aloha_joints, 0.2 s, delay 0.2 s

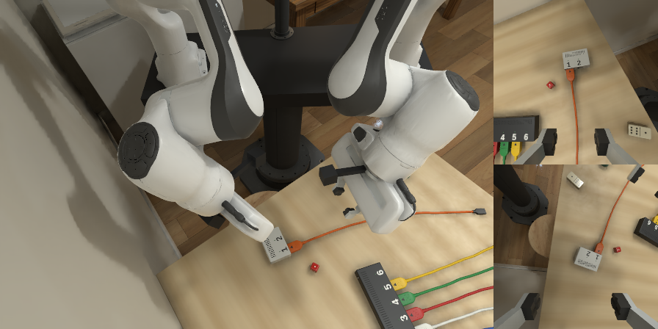R joints 32 30 -15 98 36 60 -139, 666 -91 160, -14 36 -92, 69 70 17, 80. L joints 8 21 15 122 51 21 80, 638 112 134, 22 -48 -85, -96 -27 -10, 42. Camera 926 -19 722, -54 -10 -84, -4 99 -9
[0.140, 0.363, 0.267, 2.128, 0.886, 0.372, 1.399, 0.52, 0.558, 0.522, -0.269, 1.708, 0.624, 1.047, -2.425, 1.00]

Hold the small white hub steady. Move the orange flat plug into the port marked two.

[0.040, 0.622, 0.448, 1.946, 1.261, 0.254, 1.134, 0.52, 0.528, 0.787, -0.247, 1.477, 0.785, 1.095, -2.161, 1.00]
